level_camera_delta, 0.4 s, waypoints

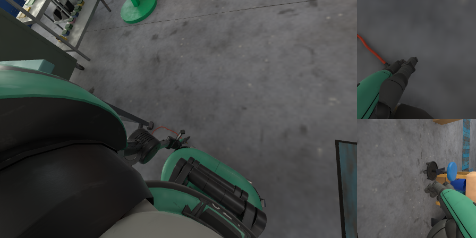R 469 -18 -48, 59 80 -11, -23 30 93, 96, tips 15 -36 106, 21 130 107, 4 130 108, -13 131 104, -30 124 85. L -163 902 40, 61 62 -49, 30 -76 -58, 31, tips 56 -103 75, 27 -144 97, 6 -156 99, -19 -144 98, -40 -124 85. Base. Head 35 50. Camera 981, -26 92 28, 96 28 0

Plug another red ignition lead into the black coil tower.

R500500501500500500500t501500501i500500501m500500500r500500500l499502498 L502498498498500498498t501500499i500500500m495505506r503498499l500499499 B500500500 E499500
